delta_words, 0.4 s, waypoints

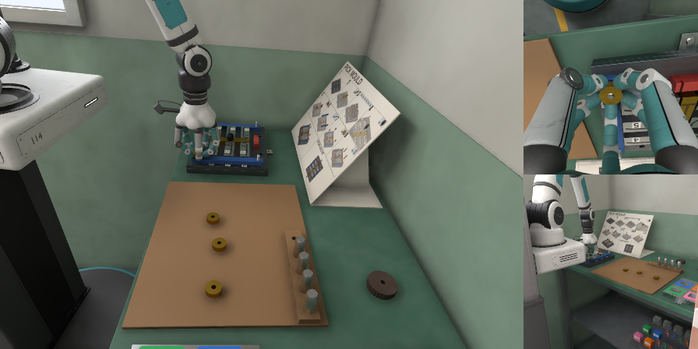R -145 446 747, 0 100 0, 85 0 52, 24, tips 0 -20 146, 19 -7 145, 13 16 145, -11 16 145, -19 -5 146. Base. Camera 502, 4 56 83, 100 -8 0

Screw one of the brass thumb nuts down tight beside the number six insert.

R up 1 cw 47 close 15t500518490i477509485m484481484r514480484l526506483 B499500500
